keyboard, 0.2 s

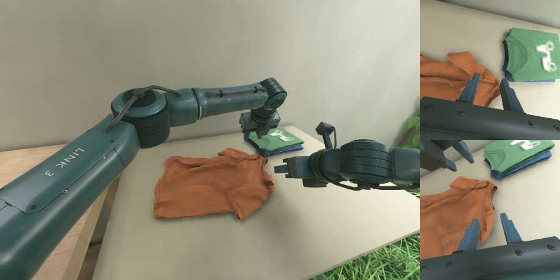R 221 306 360, -16 68 72, 99 8 15, 40. L 155 279 510, 2 86 52, 99 -11 13, 40. Base. Head 12 30. Camera 400, 0 50 87, 100 0 0

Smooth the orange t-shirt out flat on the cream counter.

R> a1 r17 s2 L> a16 r19 s2 i1 j1
